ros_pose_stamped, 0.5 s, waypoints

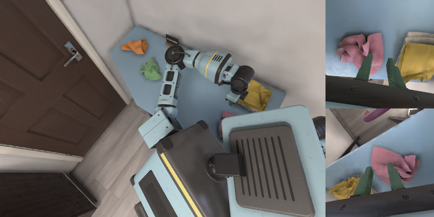R 488 -51 980, -1 15 -99, -100 -9 0, 31. L 454 184 982, 7 -12 -99, 96 26 3, 31. Base. Camera 23 52 1746, 13 38 -92, 84 -54 -10
right_pose: {position: {x: 0.4882, y: -0.0511, z: 0.9797}, orientation: {x: -0.737, y: 0.671, z: 0.056, w: 0.053}}
right_gripper: {position: 0.0312}
left_pose: {position: {x: 0.4535, y: 0.1835, z: 0.9816}, orientation: {x: 0.606, y: 0.792, z: -0.028, w: 0.063}}
left_gripper: {position: 0.0306}
base: {forward: 0.0000, left: 0.0000, turn_left: 0.000}

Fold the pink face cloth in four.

right_pose: {position: {x: 0.4807, y: -0.0587, z: 0.9784}, orientation: {x: -0.769, y: 0.635, z: 0.058, w: 0.035}}
left_pose: {position: {x: 0.4268, y: 0.1871, z: 0.9788}, orientation: {x: 0.563, y: 0.824, z: -0.037, w: 0.061}}
base: {forward: -0.0001, left: 0.0000, turn_left: 0.000}
